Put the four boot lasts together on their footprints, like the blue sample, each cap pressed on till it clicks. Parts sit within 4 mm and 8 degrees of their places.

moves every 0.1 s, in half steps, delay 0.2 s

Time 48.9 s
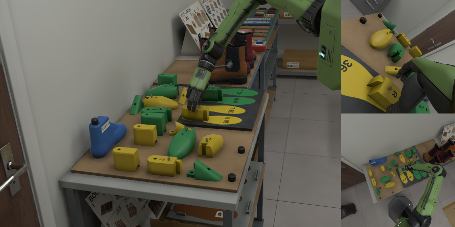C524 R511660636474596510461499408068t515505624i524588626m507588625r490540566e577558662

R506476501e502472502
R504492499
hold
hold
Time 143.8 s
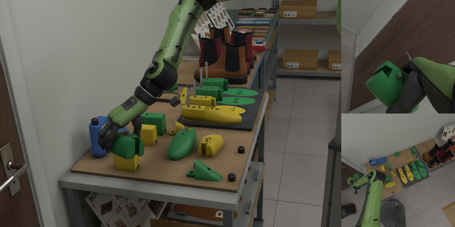C524 R455637523475596512417485447076t514502625i524591626m507596625r490543555e521546576

B500500415
Rt504549491i497476499 B500500413
B500500412
B500500413
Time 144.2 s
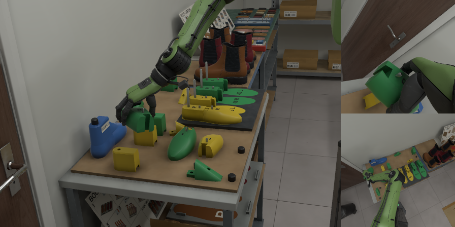C524 R466637563479596518406485469076t514502625i524591626m507596625r490543555e542546598

B500500414
R502496498 B500500417
B500500419
B500500422
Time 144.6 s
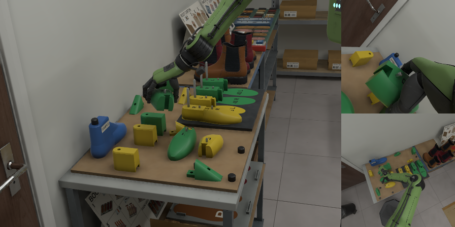C524 R486637599484596523401485494076t515502625i524591626m506596625r490543555e569546615

B500500425
B500500430
B500500435
B500500441
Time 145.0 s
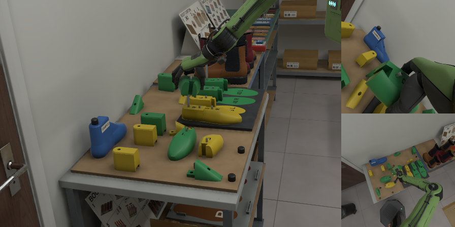C524 R511637626489596526402485515076t515502625i524591626m506596625r490543555e596546623

B500500447
B500500454
R497498496 B500500461
B500500467
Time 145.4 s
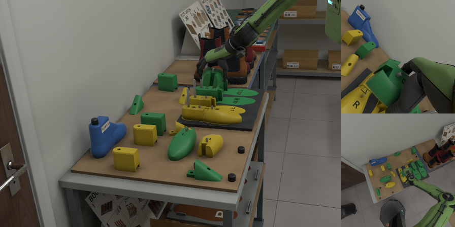C524 R533637642494596527406485531076t515502625i524591626m506596625r490543555e616546625

B500500474
R499496496 B500500483
R497496496 B500500491
R497496496500498500500
